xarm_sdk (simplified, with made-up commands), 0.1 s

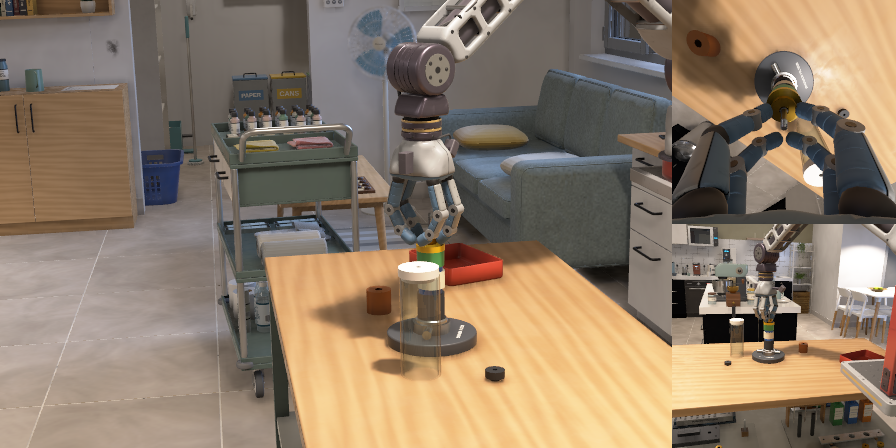R 806 322 176, 0 0 -100, -72 70 0, 23, tips 18 -19 146, 18 20 146, -18 9 143, -18 -9 143. Camera 1114 1885 572, -11 -97 -23, -99 12 -3
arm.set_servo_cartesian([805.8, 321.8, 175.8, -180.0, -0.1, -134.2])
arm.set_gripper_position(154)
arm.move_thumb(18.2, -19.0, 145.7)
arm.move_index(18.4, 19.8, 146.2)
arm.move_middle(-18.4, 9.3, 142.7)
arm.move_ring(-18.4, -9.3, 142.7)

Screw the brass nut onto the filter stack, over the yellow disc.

arm.set_servo_cartesian([807.9, 319.5, 175.8, -180.0, -0.1, -143.2])
arm.set_gripper_position(47)
arm.move_thumb(18.2, 1.1, 137.0)
arm.move_index(18.4, -9.3, 132.4)
arm.move_middle(-18.4, -8.7, 133.7)
arm.move_ring(-18.4, 7.7, 133.7)
